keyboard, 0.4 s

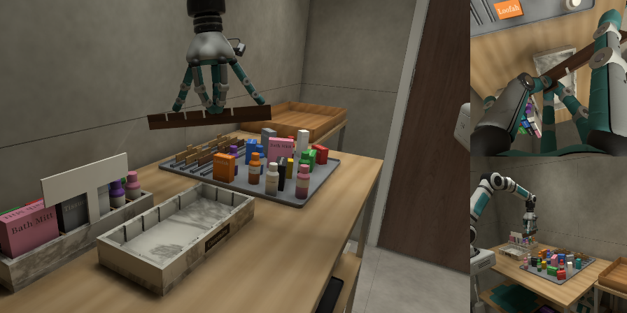R -36 127 707, 13 99 -10, -10 -9 -99, 2, tips 0 -6 145, 96 -31 143, 6 8 147, -6 8 148, -96 -31 143. Base. Camera 354, 1 32 95, 100 -5 0

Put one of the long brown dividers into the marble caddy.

> a11 f10 s88 k8 q37 j3 x2 thumb 0 1 -1 ring 0 1 1
